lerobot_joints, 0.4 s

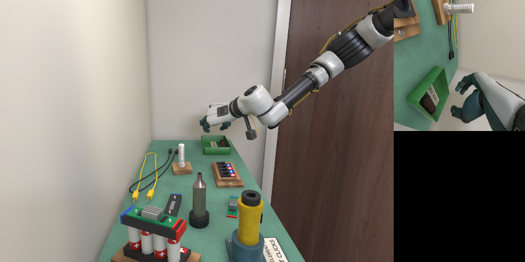R joints -30 57 73 -16 -50 52, 201 -763 885, -42 -70 -58, 86 -52 0, 35, tips 15 22 124, 24 72 125, 6 72 125, -10 41 64, -22 39 57. Torso joints 441. Base. Camera 707 -95 1103, -52 -81 -27, -84 54 1
{"j1.pos": -30.0, "j2.pos": 56.8, "j3.pos": 72.6, "j4.pos": -16.5, "j5.pos": -50.4, "j6.pos": 52.1, "grip.pos": 37, "thumb_x.pos": 15.2, "thumb_y.pos": 21.9, "thumb_z.pos": 124.0, "index_x.pos": 24.0, "index_y.pos": 72.1, "index_z.pos": 125.3, "middle_x.pos": 6.3, "middle_y.pos": 72.1, "middle_z.pos": 125.3, "ring_x.pos": -9.6, "ring_y.pos": 40.9, "ring_z.pos": 63.7, "little_x.pos": -21.6, "little_y.pos": 39.4, "little_z.pos": 56.7, "t1.pos": 440.7, "forward.pos": 0.0, "left.pos": 0.0, "turn_left.pos": 0.0}

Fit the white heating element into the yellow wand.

{"j1.pos": -27.5, "j2.pos": 64.6, "j3.pos": 84.0, "j4.pos": 0.9, "j5.pos": -61.8, "j6.pos": 48.8, "grip.pos": 27, "thumb_x.pos": 16.1, "thumb_y.pos": 31.8, "thumb_z.pos": 122.9, "index_x.pos": 22.8, "index_y.pos": 66.5, "index_z.pos": 125.1, "middle_x.pos": 6.3, "middle_y.pos": 67.4, "middle_z.pos": 124.1, "ring_x.pos": -9.6, "ring_y.pos": 40.2, "ring_z.pos": 64.4, "little_x.pos": -21.5, "little_y.pos": 39.1, "little_z.pos": 57.9, "t1.pos": 440.7, "forward.pos": 0.0, "left.pos": -0.2, "turn_left.pos": 0.0}
